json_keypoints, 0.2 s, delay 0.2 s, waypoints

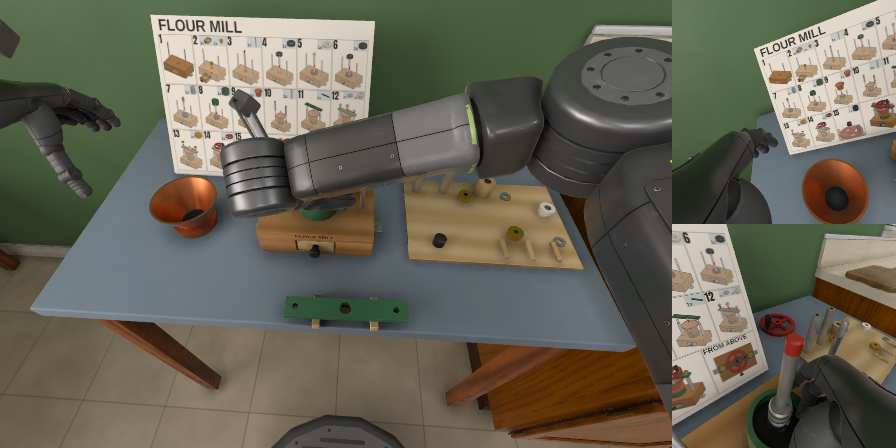R 506 64 900, 41 24 -88, 50 -87 0, 55, tips 15 -1 124, 15 94 125, 6 43 74, -10 39 64, -22 39 58. L 459 358 1003, 6 -25 -97, -97 -26 0, 96, tips 15 26 115, 21 -119 116, 4 -120 117, -12 -121 113, -28 -117 92. Base. Head 4 45. Camera 133 8 1291, 61 4 -79, 6 -100 -1
{"right": {"points": [456.1, 35.6, 1005.1, 487.2, 97.0, 899.9, 524.5, 31.8, 899.7], "thumb": [14.7, -1.2, 124.3], "index": [14.6, 94.5, 125.2], "middle": [6.2, 43.3, 73.7], "ring": [-9.9, 38.9, 63.6], "little": [-21.5, 38.8, 58.2]}, "left": {"points": [451.1, 387.7, 1118.8, 402.9, 342.6, 1003.0, 514.9, 372.7, 1002.7], "thumb": [15.2, 25.9, 115.0], "index": [21.0, -119.2, 116.0], "middle": [3.9, -120.2, 116.8], "ring": [-12.4, -121.1, 112.5], "little": [-28.3, -117.2, 92.1]}, "base": [0.0, 0.0, 0.000], "head": [0.064, 0.786]}

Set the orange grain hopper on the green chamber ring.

{"right": {"points": [456.0, 35.0, 1027.8, 487.3, 96.9, 923.0, 524.6, 31.7, 922.5], "thumb": [14.7, -1.3, 124.2], "index": [14.7, 94.3, 125.2], "middle": [6.2, 43.3, 72.9], "ring": [-10.0, 39.3, 64.4], "little": [-21.3, 38.9, 59.4]}, "left": {"points": [451.2, 388.0, 1118.3, 403.0, 343.0, 1002.5, 515.1, 373.1, 1002.3], "thumb": [15.3, 26.6, 114.8], "index": [21.0, -119.5, 115.8], "middle": [3.8, -119.4, 116.4], "ring": [-12.5, -121.9, 112.0], "little": [-28.5, -117.5, 91.8]}, "base": [0.3, 0.6, 0.001]}
